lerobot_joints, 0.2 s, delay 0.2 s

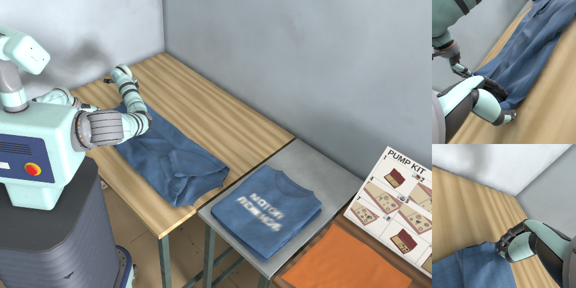R joints 54 16 -28 66 35 -86 69, 655 -129 59, 3 0 -100, 98 -17 3, 0, tips 13 37 102, 17 47 104, 3 46 103. L joints 39 24 -43 94 62 -65 12, 479 -3 14, 6 -10 -99, -53 84 -12, 30, tips 13 -21 104, 18 -63 106, 3 -64 105. Torso joints 261. Base. Camera -775 -631 1174, 72 5 -69, 11 -99 5
{"right_j1.pos": 54.4, "right_j2.pos": 16.2, "right_j3.pos": -27.6, "right_j4.pos": 65.8, "right_j5.pos": 34.5, "right_j6.pos": -85.6, "right_j7.pos": 69.5, "right_grip.pos": 0, "right_thumb_x.pos": 13.2, "right_thumb_y.pos": 37.2, "right_thumb_z.pos": 101.9, "right_index_x.pos": 17.4, "right_index_y.pos": 47.4, "right_index_z.pos": 104.4, "right_middle_x.pos": 3.3, "right_middle_y.pos": 45.6, "right_middle_z.pos": 103.1, "left_j1.pos": 39.2, "left_j2.pos": 24.3, "left_j3.pos": -43.3, "left_j4.pos": 94.3, "left_j5.pos": 62.1, "left_j6.pos": -65.3, "left_j7.pos": 12.1, "left_grip.pos": 37, "left_thumb_x.pos": 13.1, "left_thumb_y.pos": -20.6, "left_thumb_z.pos": 103.6, "left_index_x.pos": 17.6, "left_index_y.pos": -62.7, "left_index_z.pos": 105.7, "left_middle_x.pos": 3.2, "left_middle_y.pos": -63.8, "left_middle_z.pos": 105.3, "t1.pos": 260.5, "forward.pos": 0.0, "left.pos": 0.0, "turn_left.pos": 0.0}

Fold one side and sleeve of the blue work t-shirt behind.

{"right_j1.pos": 54.5, "right_j2.pos": 16.2, "right_j3.pos": -27.6, "right_j4.pos": 65.5, "right_j5.pos": 34.5, "right_j6.pos": -85.4, "right_j7.pos": 69.4, "right_grip.pos": 0, "right_thumb_x.pos": 14.6, "right_thumb_y.pos": 48.5, "right_thumb_z.pos": 96.6, "right_index_x.pos": 16.6, "right_index_y.pos": 37.0, "right_index_z.pos": 100.2, "right_middle_x.pos": 3.8, "right_middle_y.pos": 44.1, "right_middle_z.pos": 102.2, "left_j1.pos": 39.7, "left_j2.pos": 23.6, "left_j3.pos": -43.5, "left_j4.pos": 92.8, "left_j5.pos": 61.8, "left_j6.pos": -64.8, "left_j7.pos": 11.6, "left_grip.pos": 6, "left_thumb_x.pos": 14.3, "left_thumb_y.pos": -38.1, "left_thumb_z.pos": 99.4, "left_index_x.pos": 17.6, "left_index_y.pos": -48.6, "left_index_z.pos": 102.3, "left_middle_x.pos": 3.2, "left_middle_y.pos": -56.6, "left_middle_z.pos": 103.3, "t1.pos": 260.3, "forward.pos": 0.0, "left.pos": 0.1, "turn_left.pos": 0.0}
